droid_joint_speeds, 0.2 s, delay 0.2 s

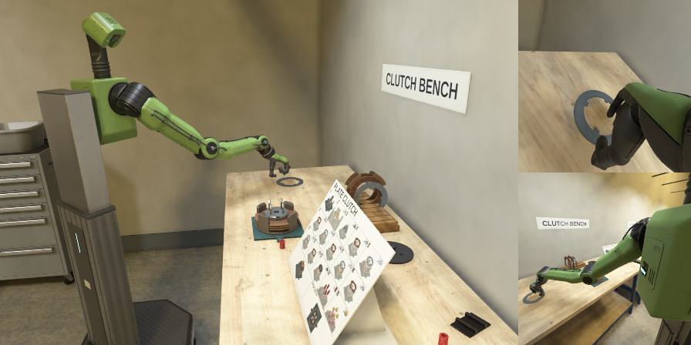R joints 41 16 48 -53 16, 689 -353 39, 1 -4 -100, 92 -39 2, 23, tips 17 21 106, 16 73 108, 6 44 74, -10 40 66. Torso joints 805. Base. Camera -699 -1403 646, 72 62 -32, 64 -77 -5

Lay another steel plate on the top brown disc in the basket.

[0.00, 0.00, -0.01, 0.00, 0.00, 0.76, 0.000, 0.000, 0.000, 0.000, 0.000, 0.000, 0.000, 0.000, 0.000, 0.000, 0.000, 0.000, 0.000, 0.000, 0.000, 0.00]
